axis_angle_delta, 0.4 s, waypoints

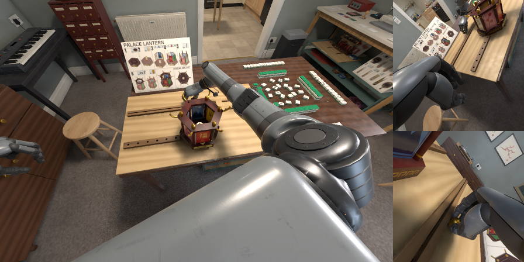R 680 -270 38, 25 22 -94, 13 96 26, 13, tips 17 30 124, 25 61 125, 6 58 125, -13 40 67. L 451 349 265, 1 0 -100, -57 82 -1, 20, tips 16 -29 123, 25 -65 124, 6 -65 125, -13 -40 66. Base. Head -27 58. Camera 111 -32 647, 48 -25 -84, -46 -89 0

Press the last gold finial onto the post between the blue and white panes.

right position: 0.0 0.0 0.5; rotation: -0.34 0.77 -0.54 0.1; gripper: 0.0; thumb: 0.1 1.2 -0.3; index: 0.0 -0.6 -0.2; middle: 0.0 -0.2 -0.2; ring: 0.0 0.0 -0.3
left position: 0.0 0.0 0.0; gripper: 2.0; thumb: 0.0 0.0 0.0; index: 0.0 0.0 0.0; middle: 0.0 0.0 0.0; ring: 0.0 -0.1 0.0
base: 0.0 0.0 0.0
